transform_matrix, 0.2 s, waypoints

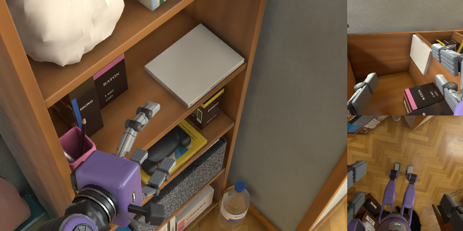R 419 33 595, 0 0 -100, 0 -100 0, 128. L 453 448 452, 84 -41 -35, -39 -3 -92, 98. Camera 30 404 1267, 49 1 -87, 3 -100 0
right matrix: 1.000 0.001 0.002 0.419 0.001 -1.000 0.001 0.033 0.002 -0.001 -1.000 0.595; gripper: 0.128
left matrix: -0.368 -0.392 0.843 0.453 -0.911 -0.027 -0.411 0.448 0.184 -0.919 -0.348 0.452; gripper: 0.098

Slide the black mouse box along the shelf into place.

right matrix: 1.000 0.001 0.001 0.420 0.001 -1.000 0.001 0.033 0.001 -0.001 -1.000 0.594
left matrix: -0.270 -0.322 0.907 0.464 -0.923 -0.182 -0.339 0.449 0.275 -0.929 -0.248 0.447
